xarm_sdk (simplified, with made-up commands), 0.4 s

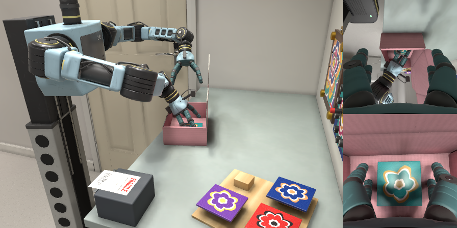R 473 39 28, 57 -2 -82, -4 -100 0, 112, tips 19 -66 131, 19 66 131, -19 66 132, -19 -66 131. L 433 235 155, 5 -57 -82, 100 2 5, 112, tips 19 66 131, 19 -66 131, -19 -66 131, -19 66 131. Base. Camera 526 -957 517, -13 91 -40, 99 12 -5
right.set_servo_cartesian([472.9, 38.7, 27.7, 180.0, -34.9, -2.1])
right.set_gripper_position(850)
right.move_thumb(18.5, -65.8, 130.9)
right.move_index(18.6, 65.8, 131.0)
right.move_middle(-18.6, 65.6, 131.6)
right.move_ring(-18.6, -66.3, 131.3)
left.set_servo_cartesian([432.6, 235.0, 155.3, 176.3, 35.0, 88.9])
left.set_gripper_position(850)
left.move_thumb(18.6, 66.3, 131.3)
left.move_index(18.6, -66.3, 131.3)
left.move_middle(-18.6, -66.2, 131.0)
left.move_ring(-18.6, 66.1, 130.9)
base.move(0.0, 0.0, 0.0)

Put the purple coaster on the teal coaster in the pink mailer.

right.set_servo_cartesian([473.0, 37.6, 103.1, 180.0, -34.9, -2.1])
right.set_gripper_position(747)
right.move_thumb(18.5, -59.6, 132.4)
right.move_index(18.6, 57.4, 133.0)
right.move_middle(-18.6, 57.7, 133.6)
right.move_ring(-18.6, -57.9, 133.3)
left.set_servo_cartesian([432.6, 234.8, 155.4, 176.3, 35.0, 88.9])
left.move_index(18.6, -65.6, 130.9)
left.move_middle(-18.6, -65.4, 130.9)
left.move_ring(-18.6, 65.8, 131.0)
base.move(0.0, -0.1, 0.0)
